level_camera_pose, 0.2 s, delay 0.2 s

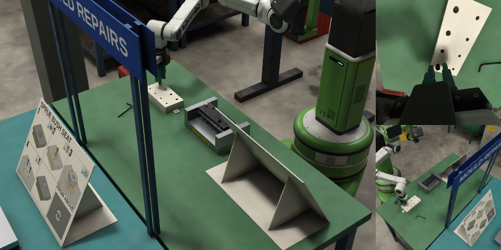R -147 1167 1840, 0 100 -1, -49 0 -87, 22. Base. Camera 2103, -2 61 79, 100 3 0
R463792710500600499451500413022 B500500500

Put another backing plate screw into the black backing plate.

R462797712500600499456500410022
